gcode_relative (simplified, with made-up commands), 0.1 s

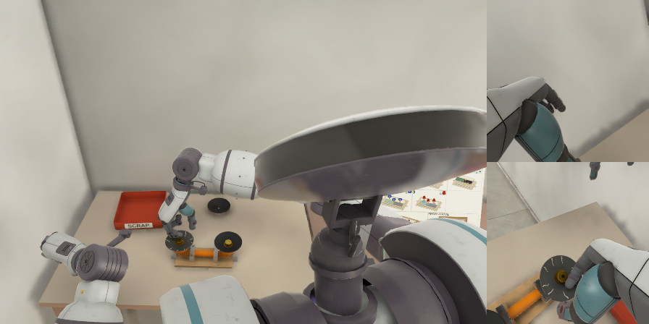R 709 106 110, 2 -34 -94, -9 93 -34, 15, tips 21 34 153, 23 83 155, 9 55 93. L 622 455 191, 46 20 -86, -50 -74 -44, 72, tips 21 5 153, 22 -121 154, 8 -54 93. Base. Camera -144 243 980, 77 -30 -57, -34 -94 4

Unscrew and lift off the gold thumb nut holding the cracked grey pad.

T1 G91 G1 X-6.9 Y4.4 Z-0.3 A0.0 B0.0 C0.0 S18.4
